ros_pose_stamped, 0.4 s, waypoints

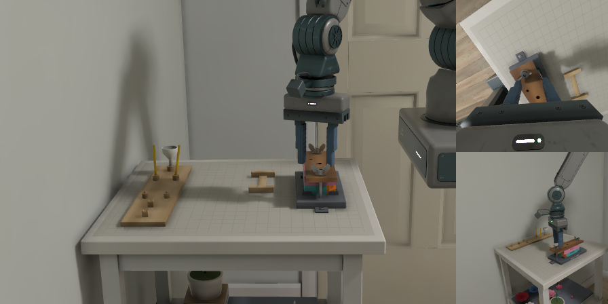R 384 265 904, 1 0 -100, 93 -36 1, 44. Base. Camera 438 1438 1242, 9 -96 -26, -100 -8 -4
pose: {position: {x: 0.3839, y: 0.2650, z: 0.9042}, orientation: {x: 0.826, y: 0.564, z: 0.005, w: 0.002}}
gripper: {position: 0.0439}
base: {forward: 0.0000, left: 0.0000, turn_left: 0.000}

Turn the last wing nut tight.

pose: {position: {x: 0.3973, y: 0.2977, z: 0.9042}, orientation: {x: 0.808, y: 0.590, z: 0.005, w: -0.001}}
gripper: {position: 0.0441}
